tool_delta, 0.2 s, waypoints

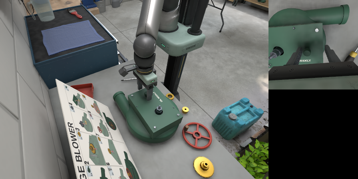R 36 509 445, 3 100 -5, -48 6 87, 66. Camera 629, -1 74 67, 100 2 0

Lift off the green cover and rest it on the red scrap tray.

R500500500500500500460
